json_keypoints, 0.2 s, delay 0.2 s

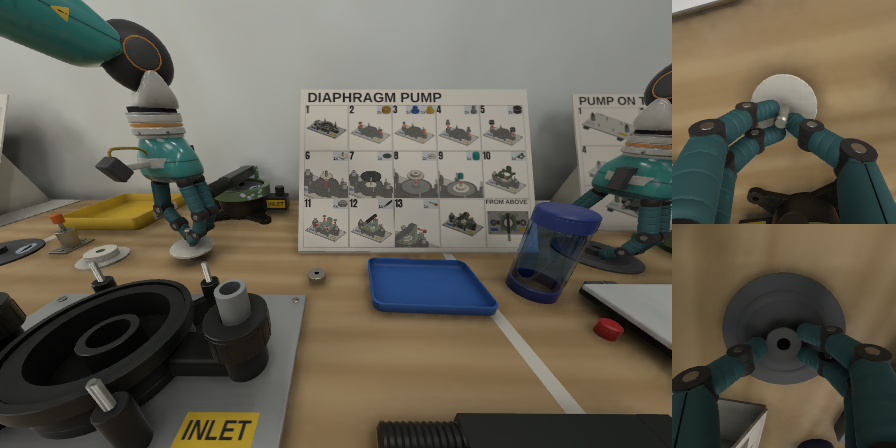R 534 -450 21, 1 0 -100, -96 -26 -1, 26, tips 0 -24 145, 12 19 146, -12 19 146. L 529 238 47, 0 -1 -100, 27 96 -1, 0, tips 0 9 144, 12 -12 147, -12 -5 144. Base. Head 0 25. Camera 200 0 215, 91 0 -42, 0 -100 0
{"right": {"points": [532.4, -450.8, 140.7, 555.7, -444.5, 21.0, 511.7, -456.5, 20.5], "thumb": [0.0, -23.5, 144.9], "index": [11.5, 19.2, 146.1], "middle": [-11.5, 19.2, 146.4]}, "left": {"points": [529.1, 239.2, 166.6, 531.4, 248.0, 46.5, 526.0, 228.5, 46.7], "thumb": [0.0, 8.8, 144.1], "index": [11.5, -11.9, 146.5], "middle": [-11.5, -5.4, 144.4]}, "base": [0.0, 0.0, 0.000], "head": [0.000, 0.438]}

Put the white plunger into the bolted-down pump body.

{"right": {"points": [532.7, -450.4, 139.9, 548.4, -446.3, 20.1, 520.5, -453.9, 19.7], "thumb": [0.0, -16.2, 142.5], "index": [11.5, 12.1, 144.0], "middle": [-11.5, 12.5, 144.1]}, "left": {"points": [529.4, 238.9, 166.9, 531.7, 247.6, 46.9, 526.4, 228.3, 47.0], "thumb": [0.0, 3.7, 142.1], "index": [11.5, -4.8, 144.4], "middle": [-11.5, -5.3, 144.4]}, "base": [-0.1, 0.1, 0.000], "head": [0.002, 0.437]}
